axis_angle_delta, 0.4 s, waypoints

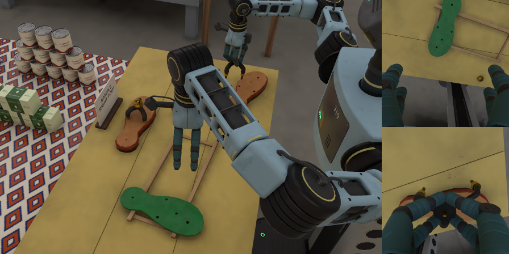R 343 -454 131, -2 2 -100, -47 -88 -1, 0, tips 19 -6 128, 19 6 128, -19 13 131, -19 -14 131. L 467 127 321, 0 0 -100, 0 -100 0, 112, tips 19 66 131, 19 -66 131, -19 -66 131, -19 66 131. Base. Camera 430 671 957, 4 -68 -73, -100 -8 2

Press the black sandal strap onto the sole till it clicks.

right position: -7.0 0.6 -1.6; rotation: 0.03 0.04 -1.00 31.6; thumb: 0.0 0.7 -0.4; index: 0.0 -1.4 -0.8; middle: 0.0 -2.2 -1.1; ring: 0.0 2.1 -1.0
left position: 0.0 0.0 0.0; rotation: 0.05 -0.99 0.14 0.1
base: 0.0 0.0 0.0
